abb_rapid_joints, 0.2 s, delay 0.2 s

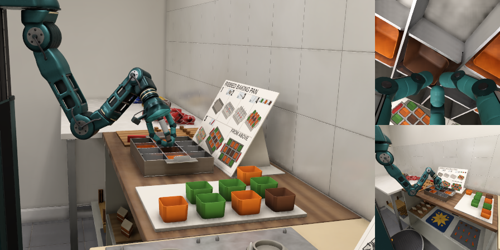R joints 10 20 119 -33 -99 -121, 522 -126 75, 38 1 -92, -19 98 -7, 10, tips 0 -16 153, 10 6 152, -10 6 152. Torso joints 644. Base. Camera 498 -1560 424, 6 98 -20, 100 -6 2
MoveAbsJ [9.9,19.6,119.4,-33.3,-99.4,-121.0], vmax, fine, tool0;
g_MoveTo 9.8;
Set_thumb [0.0,-15.6,152.5];
Set_index [10.4,6.0,152.1];
Set_middle [-10.2,5.9,152.2];
Set_torso [643.9];
Set_base [0.0,0.0,0.0];

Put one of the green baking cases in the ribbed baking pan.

MoveAbsJ [9.9,20.0,119.7,-33.4,-100.0,-121.4], vmax, fine, tool0;
g_MoveTo 12.0;
Set_thumb [0.0,-14.8,152.3];
Set_index [11.5,6.7,152.1];
Set_middle [-12.4,7.0,152.2];
